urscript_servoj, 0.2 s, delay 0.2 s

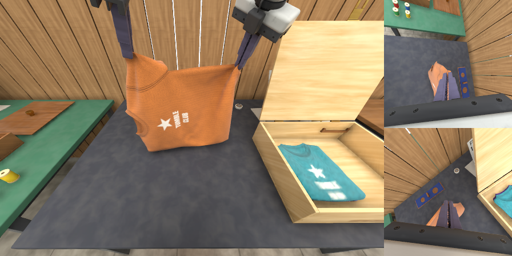R joints 137 24 -119 76 -69 74 -90, 611 -161 1162, 50 0 -87, -61 -71 -35, 3. L joints 139 19 -105 77 -77 102 -35, 529 164 1213, 41 29 -86, 90 2 44, 4. Torso joints 311. Base. Head 0 42. Camera 154 0 1286, 74 0 -67, 0 -100 0
servoj([2.3945, 0.4188, -2.0725, 1.3201, -1.1975, 1.2930, -1.5761]) # right
rq_move(249) # right
servoj([2.4234, 0.3305, -1.8395, 1.3416, -1.3385, 1.7762, -0.6112]) # left
rq_move(246) # left
set_torso([0.311])
set_base([0.000, 0.000, 0.0000])
set_head([-0.0008, 0.7344])

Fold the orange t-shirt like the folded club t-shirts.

servoj([2.4234, 0.4471, -2.1058, 1.4074, -1.1827, 1.2694, -1.5386]) # right
rq_move(255) # right
servoj([2.4313, 0.3599, -1.8287, 1.4137, -1.3112, 1.7813, -0.5533]) # left
rq_move(242) # left
set_torso([0.310])
set_base([0.000, 0.000, 0.0002])
set_head([0.0013, 0.7349])
